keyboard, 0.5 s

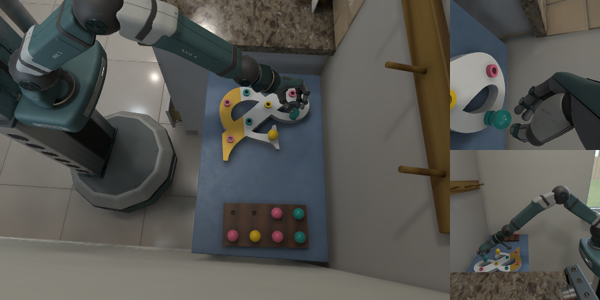R 220 810 412, 40 79 -46, 82 -8 57, 14, tips 15 32 124, 24 61 125, 6 61 126. Base. Camera 895, 0 95 32, 100 0 0

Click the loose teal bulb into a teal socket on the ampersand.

> d3 s3 i14 e13 j7 x14 thumb 1 7 -2 index 0 -6 -2 middle 0 -5 -2
